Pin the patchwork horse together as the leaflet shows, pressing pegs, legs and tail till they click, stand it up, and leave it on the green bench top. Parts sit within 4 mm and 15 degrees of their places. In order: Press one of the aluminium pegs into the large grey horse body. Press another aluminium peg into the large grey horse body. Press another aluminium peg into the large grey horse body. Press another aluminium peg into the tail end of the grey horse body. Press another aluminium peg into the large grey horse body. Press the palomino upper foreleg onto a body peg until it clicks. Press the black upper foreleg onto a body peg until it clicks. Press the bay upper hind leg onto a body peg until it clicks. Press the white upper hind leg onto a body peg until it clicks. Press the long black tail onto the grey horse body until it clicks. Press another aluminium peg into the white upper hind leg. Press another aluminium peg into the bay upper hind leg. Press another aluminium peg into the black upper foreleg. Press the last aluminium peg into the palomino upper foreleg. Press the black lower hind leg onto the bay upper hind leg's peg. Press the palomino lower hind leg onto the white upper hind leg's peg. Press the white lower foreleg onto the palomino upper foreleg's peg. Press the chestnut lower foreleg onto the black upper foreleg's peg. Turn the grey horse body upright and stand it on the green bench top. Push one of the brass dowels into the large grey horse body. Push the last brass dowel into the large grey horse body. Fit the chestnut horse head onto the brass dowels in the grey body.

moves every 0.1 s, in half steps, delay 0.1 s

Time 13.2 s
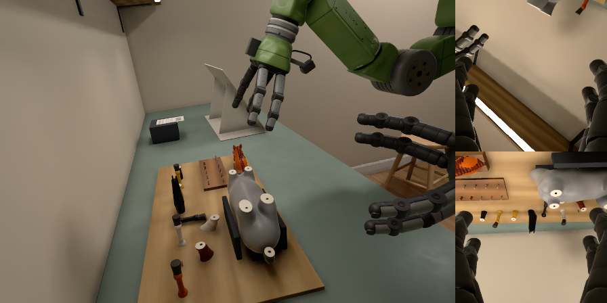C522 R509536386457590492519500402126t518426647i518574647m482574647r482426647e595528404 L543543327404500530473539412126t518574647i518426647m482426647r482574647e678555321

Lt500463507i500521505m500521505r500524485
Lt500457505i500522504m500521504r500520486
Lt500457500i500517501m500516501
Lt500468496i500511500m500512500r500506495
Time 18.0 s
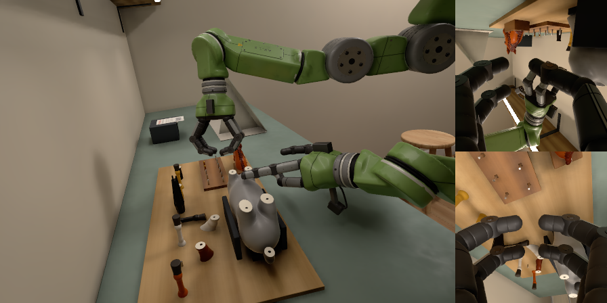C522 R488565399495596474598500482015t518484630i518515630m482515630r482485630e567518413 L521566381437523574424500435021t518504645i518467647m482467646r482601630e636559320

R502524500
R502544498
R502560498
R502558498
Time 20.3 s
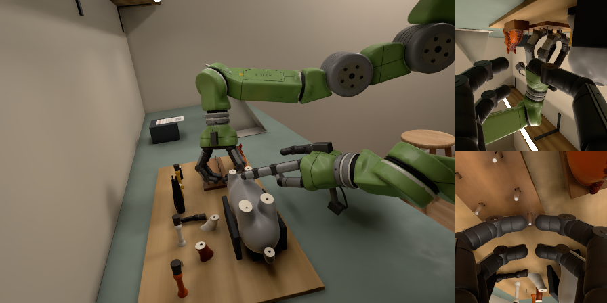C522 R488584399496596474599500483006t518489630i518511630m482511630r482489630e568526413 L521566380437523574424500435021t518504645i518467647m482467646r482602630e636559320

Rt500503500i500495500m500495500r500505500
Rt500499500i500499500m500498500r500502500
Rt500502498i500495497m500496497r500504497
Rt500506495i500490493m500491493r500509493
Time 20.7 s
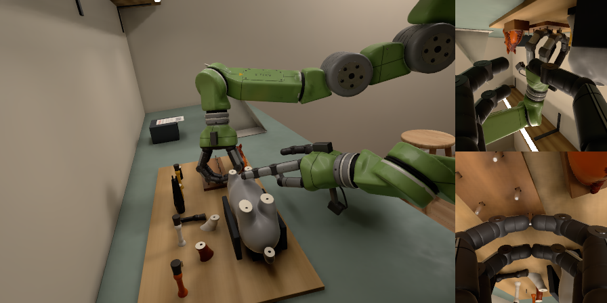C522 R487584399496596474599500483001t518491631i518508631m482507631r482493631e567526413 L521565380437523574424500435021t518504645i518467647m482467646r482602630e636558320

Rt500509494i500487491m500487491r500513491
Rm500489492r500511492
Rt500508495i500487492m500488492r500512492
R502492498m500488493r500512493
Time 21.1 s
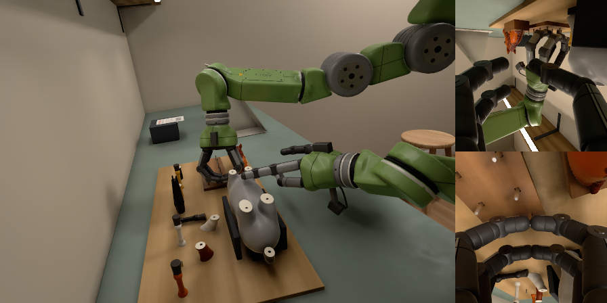C522 R488584399496596474599500483000t518492629i518507630m482506629r482494629e567526413 L521566380437523574424500435021t518504645i518467647m482467646r482602630e636559320

R502488498
R502480500
R502472500
R504472498
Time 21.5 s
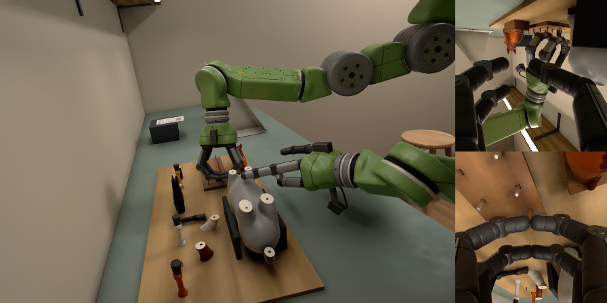C522 R487582399496596474599500483000t518492629i518507630m482506629r482494629e567525413 L521566380437523574424500435021t518504645i518467647m482467646r482602630e636559320

R504474498e498482500 Le496500500
R502484498
hold
hold
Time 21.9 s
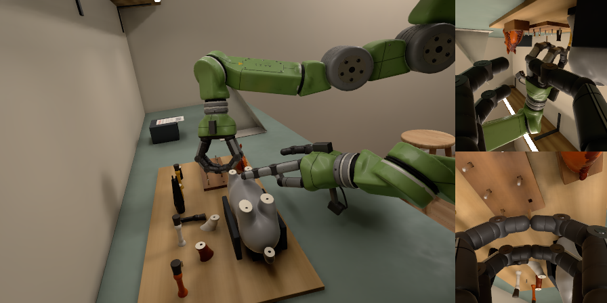C522 R487577399496596474599500483000t518492629i518507630m482506629r482494629e567522413 L521565380437523574424500435021t518504645i518467647m482467646r482602630e636559320

hold
hold
R504480500 L504506498
R504462498500502500500 L504514500
R505456490500514500500 L504520502
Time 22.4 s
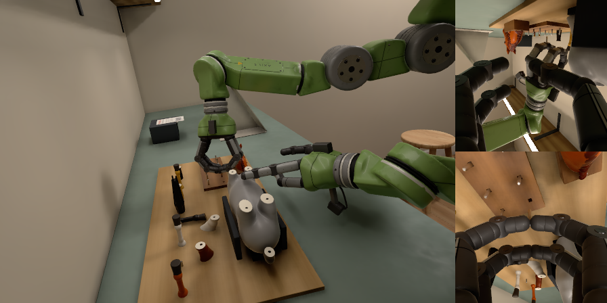C522 R487574399496596474599500483000t518492629i518507630m482506629r482494629e567521413 L521567380437523574424500435021t518504645i518467647m482467646r482602630e636559320

R506458480500526500500 L504522502
R506462472500542500500 L504526500r500504496
R507468464500556500500 L506532500
R507472460500562500500 L506532500
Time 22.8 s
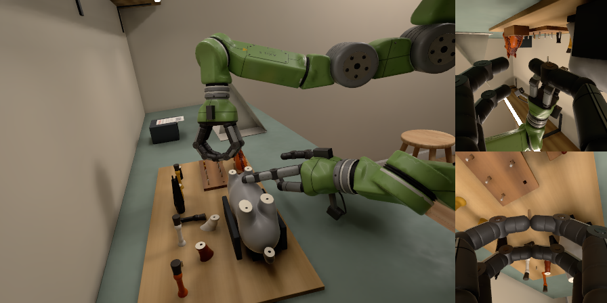C522 R488567396491596475594500465000t518492629i518507630m482506629r482494629e570521411 L521569381436522574424497435021t518504645i518467647m482467646r482604628e636559320

R507474458500562498500 L504530498
R505474458500562498500
R505474458500562500500 L506526496
R505474458500562500500
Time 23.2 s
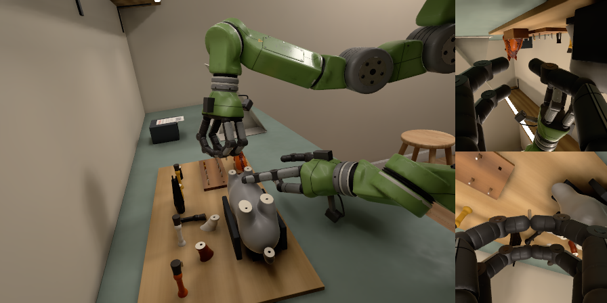C522 R489561388481597482568500427000t518492629i518507630m482506629r482494629e574525406 L521570381436522574424493436021t518504645i518467647m482467646r482606626e636559320

R505474460500562498500
R505472460498562498500
R505472458498562500500
R505474458500562500500
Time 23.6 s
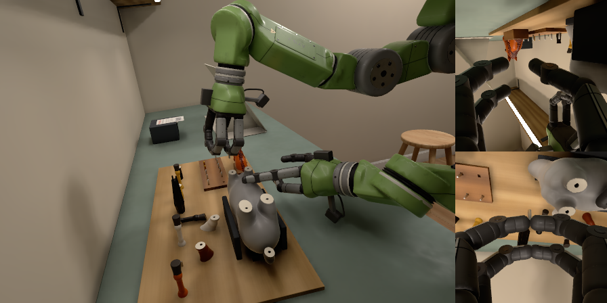C522 R491555379475597493528500404000t518492629i518507630m482506629r482494629e575525400 L521570381436522574424493436021t518504645i518467647m482467646r482606626e636559320

R505476462500558500500
R504496472500542498500
R501514484500524500500
R500522494500510500500
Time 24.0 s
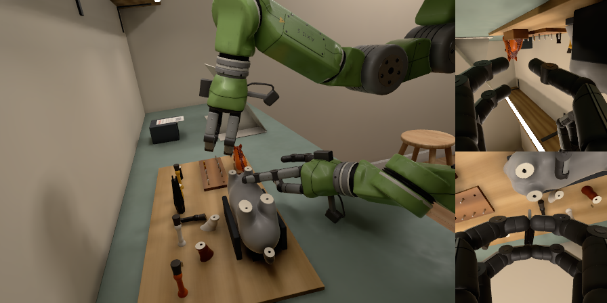C522 R492551372474597503488500401000t518492629i518507630m482506629r482494629e573523394 L521570381436522574424493436021t518504645i518467647m482467646r482606626e636559320

R500520498
R500514500
R500510500
hold
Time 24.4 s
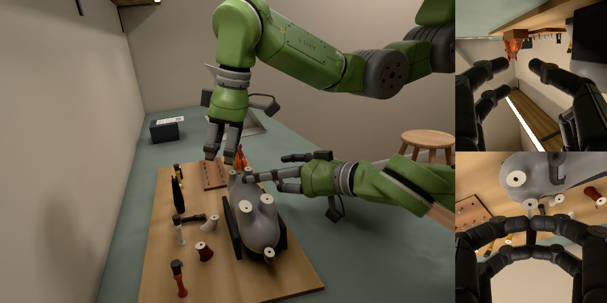C522 R492555371474597504483500401000t518492629i518507630m482506629r482494629e574525393 L521570381436522573424493436021t518504645i518467647m482467646r482606626e636559320

hold
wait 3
R498500498
hold
hold
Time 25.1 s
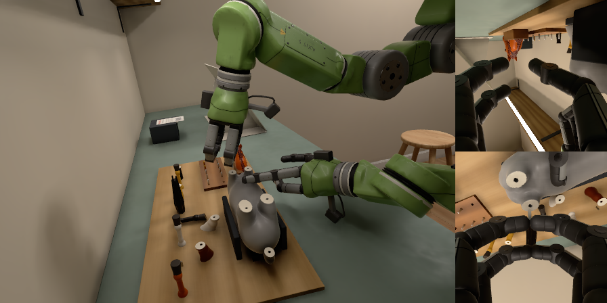C522 R492556371474597504483500401000t518492629i518507630m482506629r482494629e574525393 L521570381436522574424493436021t518504645i518467647m482467646r482606626e636559320

hold
R500506500
R500512498
R500512498
R500508498
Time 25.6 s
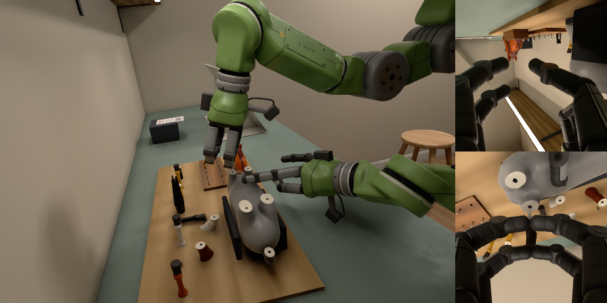C522 R491557371474597504483500401000t518492629i518507630m482506629r482494629e574526393 L521570381436522574424493436021t518504645i518467647m482467646r482606626e636559320

R500506500
R500504500
R500504500
R500504500
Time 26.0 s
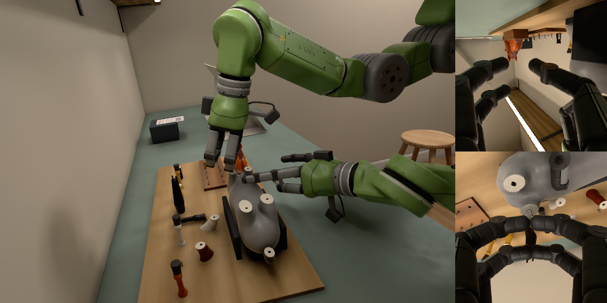C522 R491559371474597504483500401000t518492629i518507630m482506629r482494629e574527393 L521570381436522574424493436021t518504645i518467647m482467646r482606626e636559320

R500504500
hold
hold
hold
